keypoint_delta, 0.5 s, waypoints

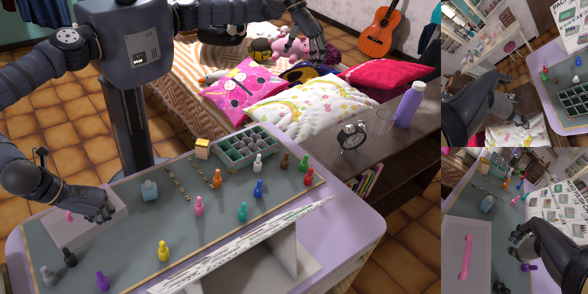R -293 709 492, 2 100 0, 97 -2 24, 10, tips 14 35 124, 24 59 125, 6 59 125, -10 40 66, -21 39 59. L 263 492 948, 0 100 0, -67 0 74, 96, tips 15 12 123, 21 -106 124, 4 -106 125, -13 -107 122, -28 -104 102. Base. Camera 831, 2 68 73, 100 -3 0

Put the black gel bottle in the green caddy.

R430508434489500500498501498t500501500m500500500r500500499l500500500 L500500500 B500500500
